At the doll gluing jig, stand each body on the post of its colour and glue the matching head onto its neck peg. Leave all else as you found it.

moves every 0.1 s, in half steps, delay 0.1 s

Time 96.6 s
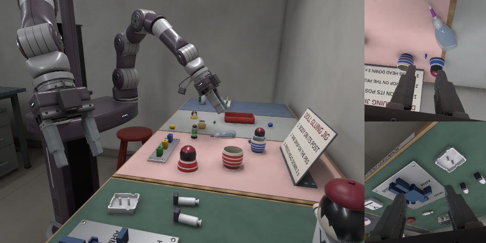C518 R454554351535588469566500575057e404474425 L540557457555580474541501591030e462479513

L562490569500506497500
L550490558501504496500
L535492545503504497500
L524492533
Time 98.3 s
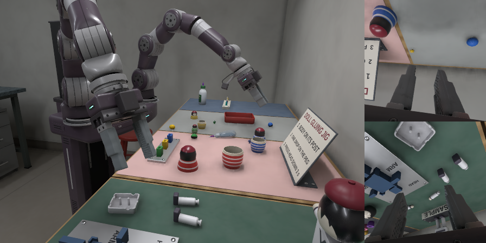C518 R482554350535588469565500576057e431474423 L582556474554579473545500589030e495477520

hold
hold
hold
hold
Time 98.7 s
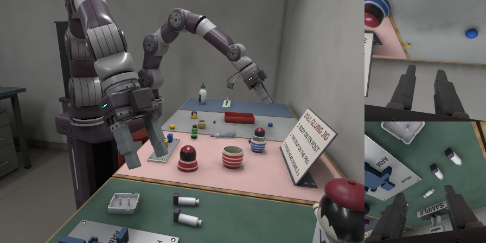C518 R485553351536588469565500576057e435474424 L585554474555579472545500589030e499477520

hold
hold
hold
hold
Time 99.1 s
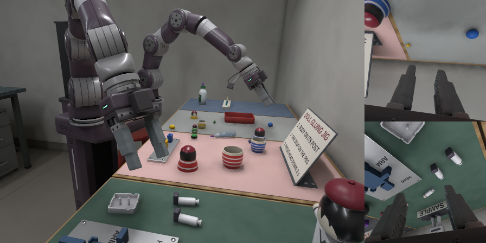C518 R486554350536588469565500576057e435474423 L585555474555579473545500589030e499477520

hold
L505506494500506500495
L509514487501512501500
L515522481503516503500
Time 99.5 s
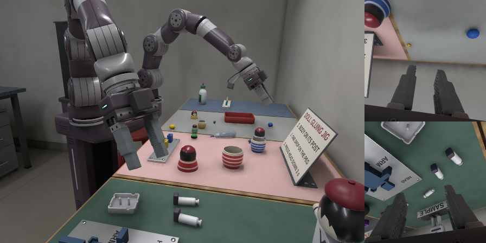C518 R486554350536588469565500576057e435474423 L586555473554579472546500589025e500478519

L520528475503520503500
L524534468503526503500
L525538463503530505500
L526540462503532505500
